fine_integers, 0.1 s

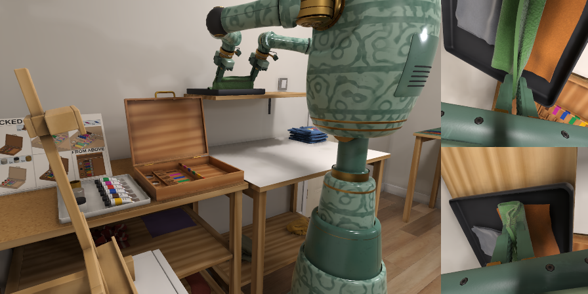R 628 -66 425, 52 -1 -85, -85 2 -52, 8. L 629 154 420, 52 0 -85, -85 2 -52, 8. Base. Camera -503 926 397, 80 -55 -23, -57 -82 0
62780,-6626,42529,-18875,19388,-5474,830,62947,15418,42022,-18881,19336,-5344,782,0,0,0

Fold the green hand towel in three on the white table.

62285,-6584,41782,-18983,19510,-5277,645,62514,15550,41377,-19061,19496,-5180,659,-5,-6,-2
